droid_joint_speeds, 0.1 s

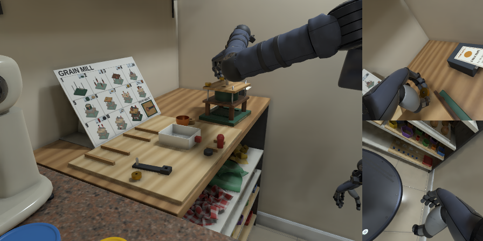R joints -24 11 -7 49 27 -10 -14, 96 -291 487, -37 0 -93, 93 0 -37, 60, tips 15 9 125, 21 84 126, 4 85 125, -12 85 122, -28 87 109. L joints 65 12 -60 82 30 -88 54, 643 13 1070, 0 0 -100, -100 1 0, 21, tips 16 -28 124, 23 -63 125, 7 -65 125, -10 -41 65, -22 -39 59. Torso joints 800. Camera -155 956 1308, 71 -61 -35, -65 -76 -1

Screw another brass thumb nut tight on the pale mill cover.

[0.01, 0.02, -0.03, -0.01, 0.04, 0.01, 0.00, 0.37, 0.000, 0.000, 0.000, 0.000, 0.000, 0.000, 0.000, 0.000, 0.000, 0.000, 0.000, 0.000, 0.000, 0.000, 0.000, 0.07, 0.30, 0.07, -0.20, 1.31, 0.85, -2.22, 0.96, 0.005, -0.032, -0.014, 0.000, 0.013, -0.010, 0.000, 0.016, -0.009, 0.000, 0.000, 0.000, 0.005, -0.005, -0.014, -0.001]
